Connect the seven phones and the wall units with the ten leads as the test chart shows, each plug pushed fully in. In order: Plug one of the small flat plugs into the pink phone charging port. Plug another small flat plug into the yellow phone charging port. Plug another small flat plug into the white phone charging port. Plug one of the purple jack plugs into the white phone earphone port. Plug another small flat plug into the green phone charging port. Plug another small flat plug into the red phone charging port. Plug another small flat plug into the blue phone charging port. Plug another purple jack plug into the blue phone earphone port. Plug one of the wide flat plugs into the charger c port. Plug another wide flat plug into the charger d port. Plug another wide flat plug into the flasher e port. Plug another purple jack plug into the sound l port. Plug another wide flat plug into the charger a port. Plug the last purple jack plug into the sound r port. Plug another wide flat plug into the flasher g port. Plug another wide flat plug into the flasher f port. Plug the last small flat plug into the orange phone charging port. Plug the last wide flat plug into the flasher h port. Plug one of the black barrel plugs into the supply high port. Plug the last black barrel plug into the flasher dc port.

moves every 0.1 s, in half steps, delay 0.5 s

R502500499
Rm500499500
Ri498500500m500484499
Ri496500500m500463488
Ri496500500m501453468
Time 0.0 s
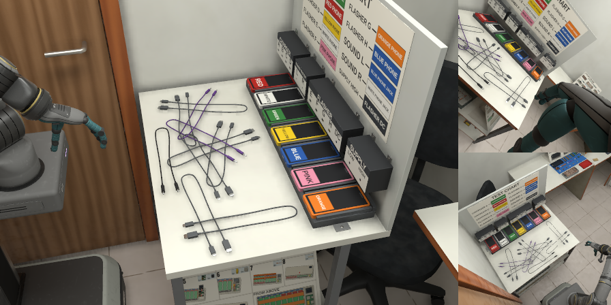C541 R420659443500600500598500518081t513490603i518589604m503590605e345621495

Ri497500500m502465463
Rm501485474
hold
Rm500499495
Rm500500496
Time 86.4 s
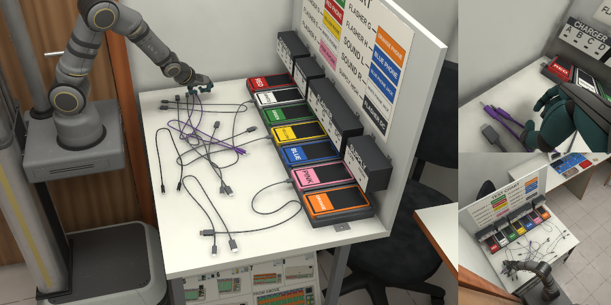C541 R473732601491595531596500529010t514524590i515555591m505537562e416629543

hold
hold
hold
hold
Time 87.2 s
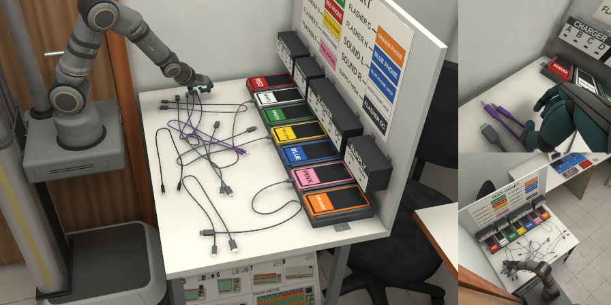C541 R473732601491595531596500529010t514524590i515555591m505537562e416629542

hold
hold
hold
hold
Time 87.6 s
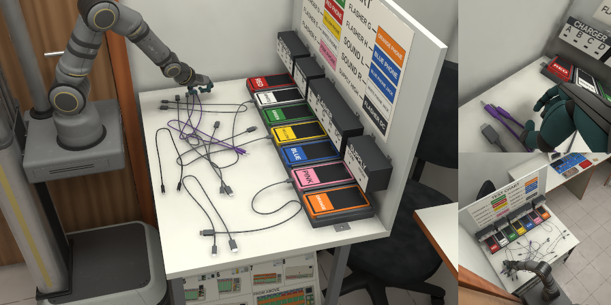C541 R473732601491595531596500529010t514524590i515555591m505537562e416629542

hold
hold
hold
hold
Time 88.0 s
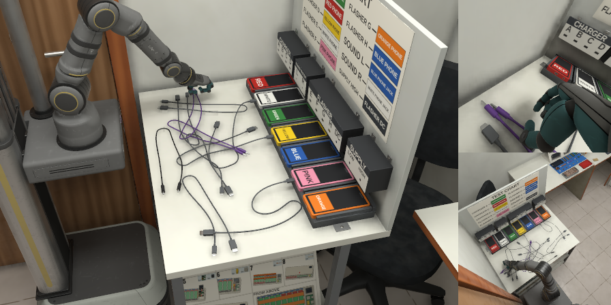C541 R473732601491595531596500529010t514524590i515555591m505537562e416629542

hold
hold
hold
hold
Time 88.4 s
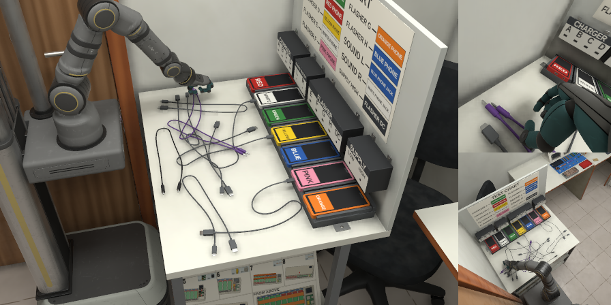C541 R473732601491595531596500529010t514524590i515555591m505537562e416629542

hold
hold
hold
hold
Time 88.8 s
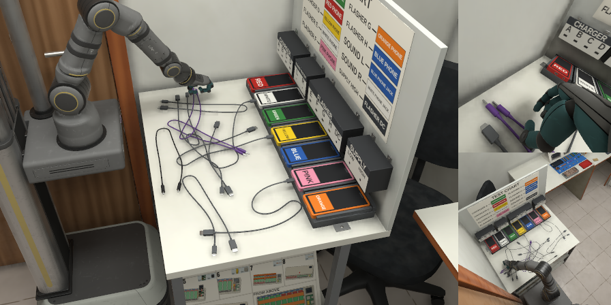C541 R473732601491595531596500529010t514524590i515555591m505537562e416629542

hold
hold
hold
hold
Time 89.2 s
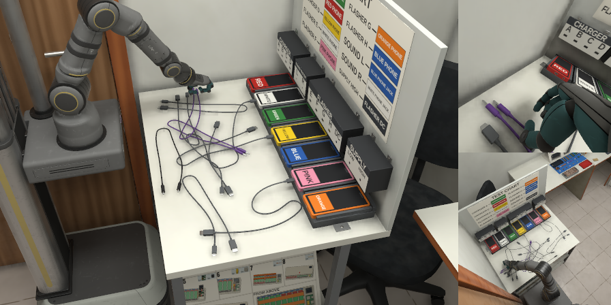C541 R473732601491595531596500529010t514524590i515555591m505537562e416629542

hold
hold
hold
hold
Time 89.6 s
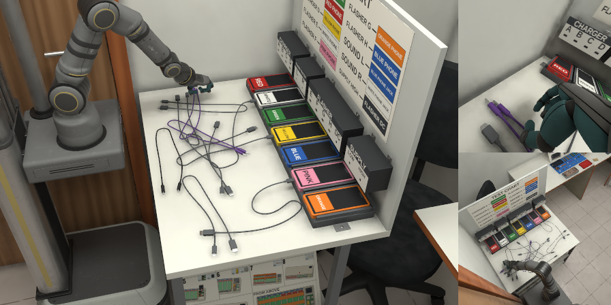C541 R473732601491595531596500529010t514524590i515555591m505537562e416629542

hold
hold
hold
hold
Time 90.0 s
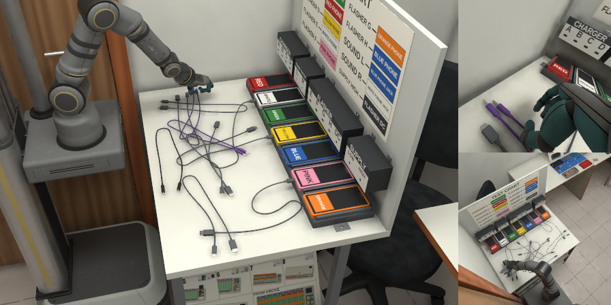C541 R473732601491595531596500529010t514524590i515555591m505537562e416629542

hold
hold
hold
hold
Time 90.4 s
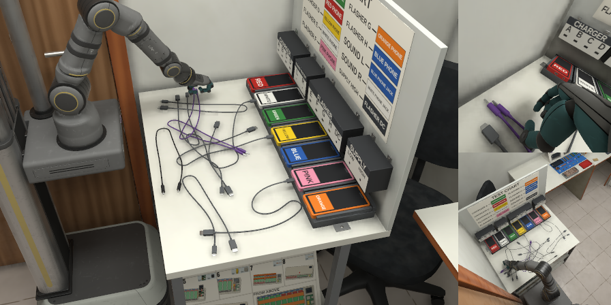C541 R473732601491595531596500529010t514524590i515555591m505537562e416629542

hold
hold
hold
hold
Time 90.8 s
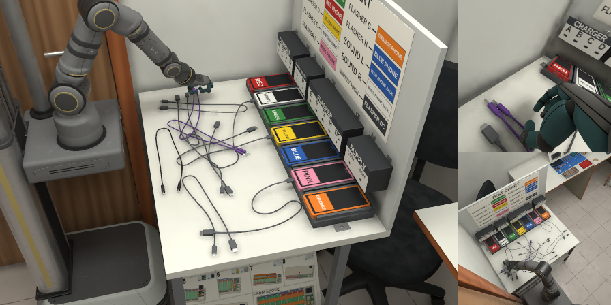C541 R473732601491595531596500529010t514524590i515555591m505537562e416629542

hold
hold
hold
hold
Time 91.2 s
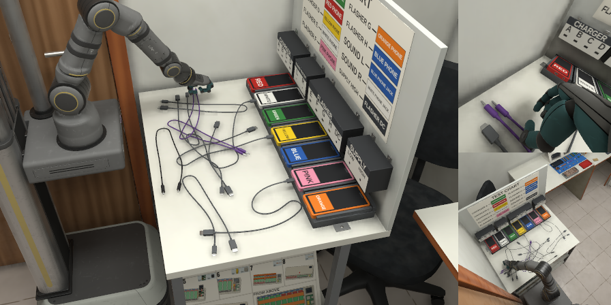C541 R473732601491595531596500529010t514524590i515555591m505537562e416629542

hold
hold
hold
hold
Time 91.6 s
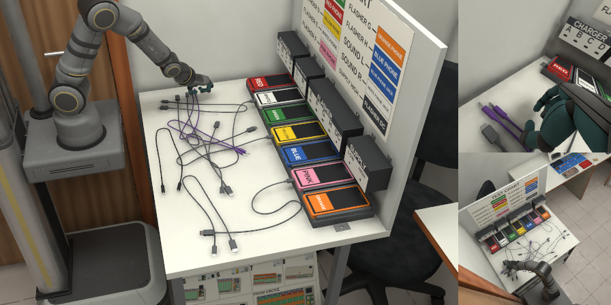C541 R473732601491595531596500529010t514524590i515555591m505537562e416629542

hold
hold
hold
hold
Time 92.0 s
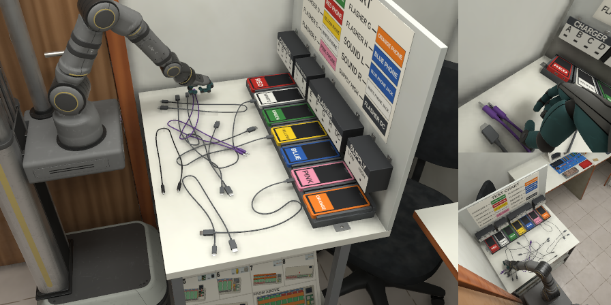C541 R473732601491595531596500529010t514524590i515555591m505537562e416629542

hold
hold
hold
hold
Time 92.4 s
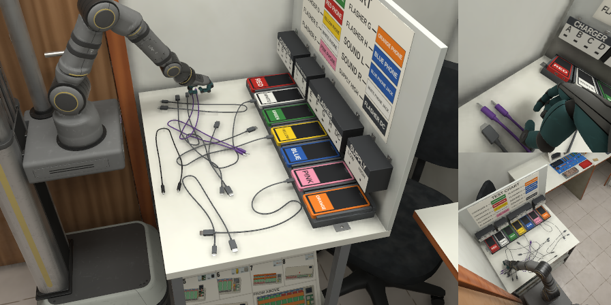C541 R473732601491595531596500529010t514524590i515555591m505537562e416629542

hold
hold
hold
R501512502500512500500
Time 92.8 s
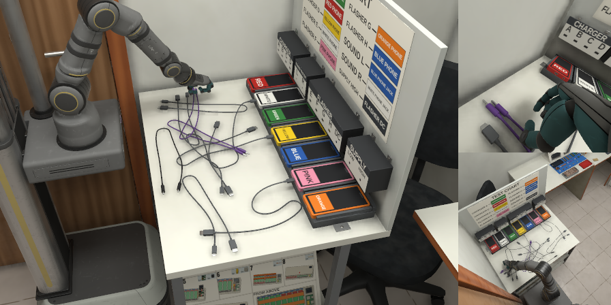C541 R473732601491595531596500529010t514524590i515555591m505537562e416629542

R501522502500522500500
R501530502500520500500
R502528499
R501524497
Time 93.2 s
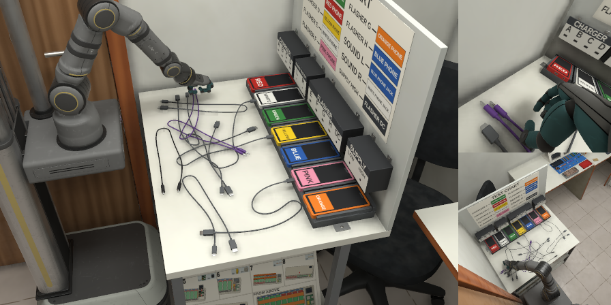C541 R473732601491595531596500529010t514524590i515555591m505537562e416629542

R502518499
R507510501
R515506504
R515504509
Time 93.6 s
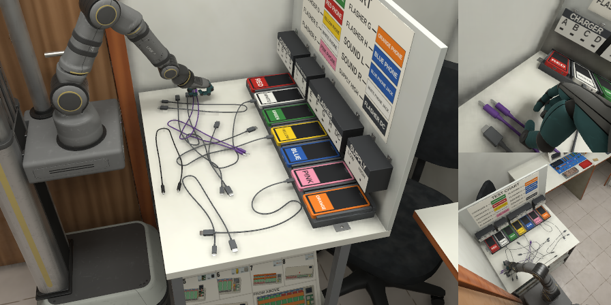C541 R473737602493594532598500519010t514524590i515555591m505537562e416630548

R510504513
R507502521t500499501
R505502526
R502502534
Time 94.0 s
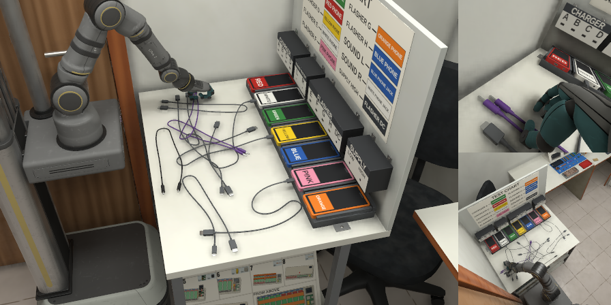C541 R474739602494595532598500519010t515524590i515555591m505537562e419631549

R498502540t500499502
R496504537
R493504529
R493504520
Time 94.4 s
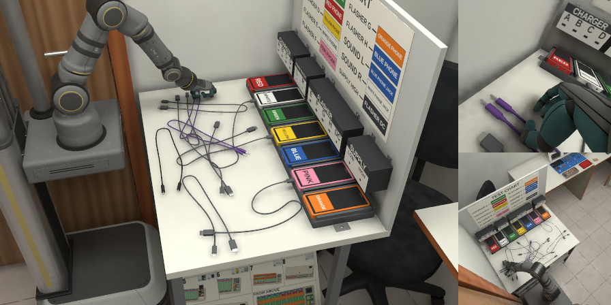C541 R475739604494595532598500519009t514524590i515555591m505537562e419632550

Rt501498502
R497506508
Rt501497502
hold
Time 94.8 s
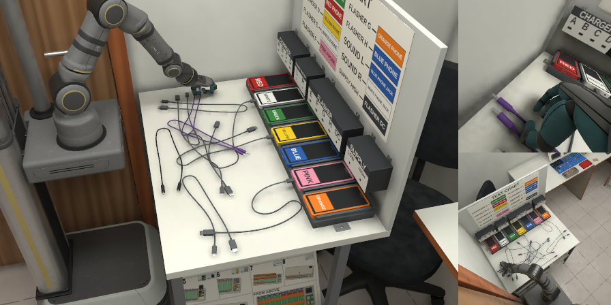C541 R475739611494595532598500519009t514524590i515555591m505537562e418633556

hold
Rt502497503
Rt502496503
hold
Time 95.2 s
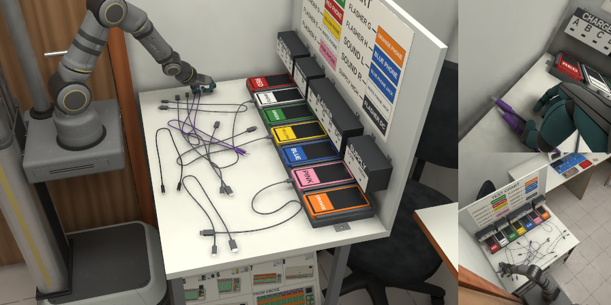C541 R475739612494595532598500519009t514524590i515555591m505537562e418633557

hold
hold
Rt501496503
hold
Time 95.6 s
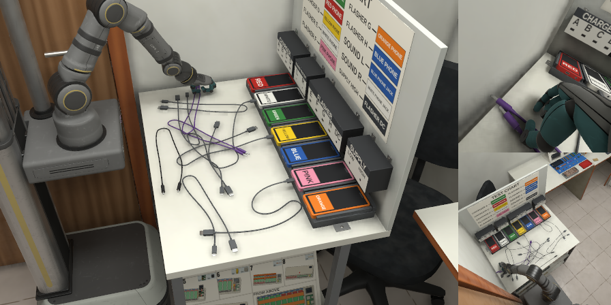C541 R475739612494595532598500519009t514524590i515555591m505537562e418633557

hold
hold
hold
Rt501495503
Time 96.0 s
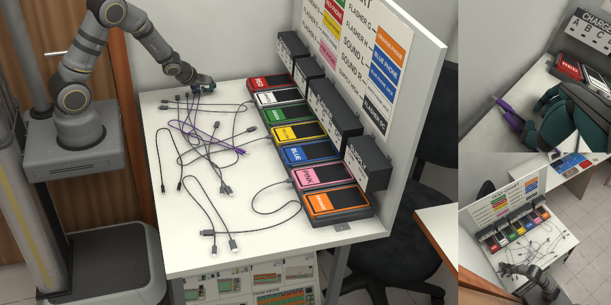C541 R475739612494595532598500519009t514524590i515555591m505537562e418633557

hold
hold
hold
hold
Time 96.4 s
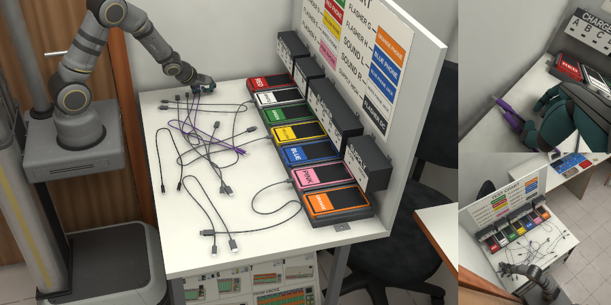C541 R475739612494595532598500519010t514524590i515555591m505537562e418633557

hold
hold
hold
hold
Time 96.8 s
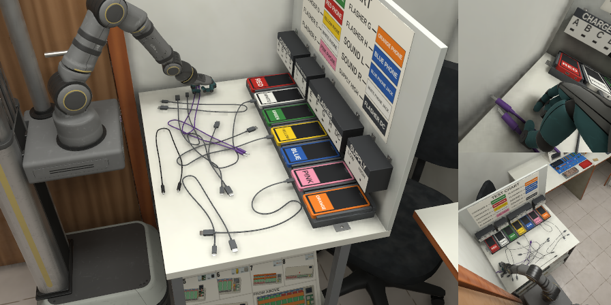C541 R475739612494595532598500519010t515523591i515555591m505537562e418633557

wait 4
Rt501495502
hold
hold
hold
Rt501496502
hold
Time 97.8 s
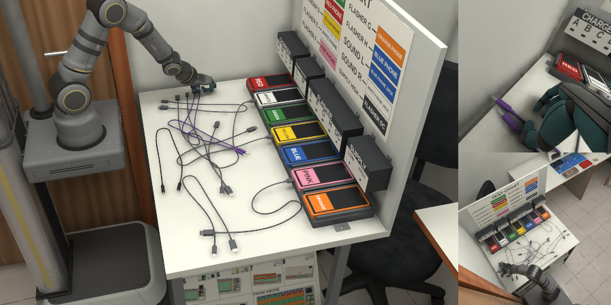C541 R475739612494595532598500519010t515523591i515555591m505537562e418633557

Rt500497501
hold
R498504501
R498504501t500498501
